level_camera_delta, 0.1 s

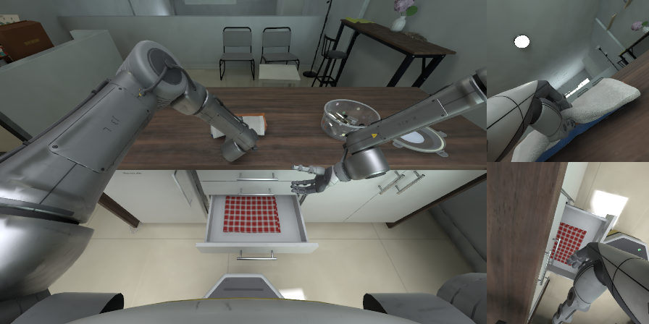R 197 505 369, -93 22 29, 21 98 -7, 98, tips 9 -6 134, 25 109 135, 7 108 135, -11 109 132. L -24 496 657, 0 71 70, 0 70 -71, 3, tips 18 -43 132, 26 -62 135, 6 -64 135, -11 -60 132. Base. Head 0 49. Camera 1380, 0 75 66, 100 0 0

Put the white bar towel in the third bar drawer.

R500500500500500500499t500500500i500499500m500500500r500500500 L501502499499500500497t504467483i495523490m500513495r500504499 B500500500 E500500
